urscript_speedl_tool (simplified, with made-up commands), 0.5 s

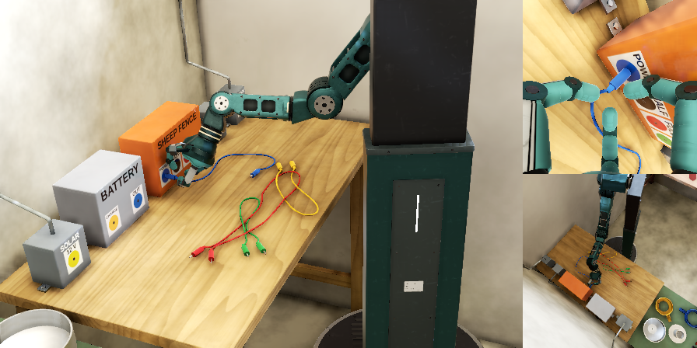R -284 926 1682, -59 76 26, 2 -31 95, 29, tips 0 -22 136, 23 13 138, -18 10 136. Base. Camera 983, -3 49 87, 100 6 0

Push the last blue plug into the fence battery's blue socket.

speedl(in_tool([-0.092, 0.052, -0.100, 0.32, -0.25, 0.38]), a=5)
rq_move(210)
set_thumb([0.000, 0.000, 0.000])
set_index([-0.006, -0.003, -0.001])
set_middle([0.000, 0.000, 0.000])
set_base([0.000, 0.000, 0.000])
